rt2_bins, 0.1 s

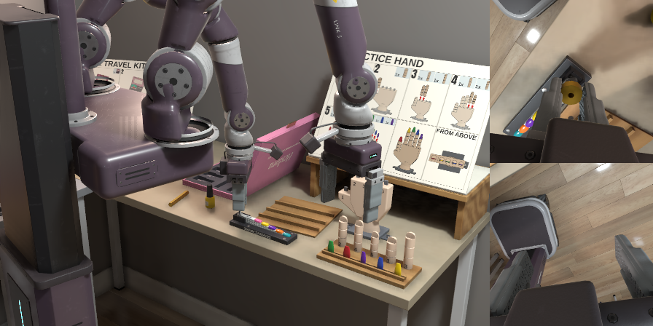R 284 -385 1012, 0 0 -100, 0 -100 0, 94. L 355 37 838, 0 1 -100, 71 70 0, 23. Base. Camera -478 -1083 1494, 56 74 -37, 80 -61 -1

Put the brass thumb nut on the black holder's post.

0 128 128 128 128 128 128 0 128 128 126 128 128 128 255 128 128 128
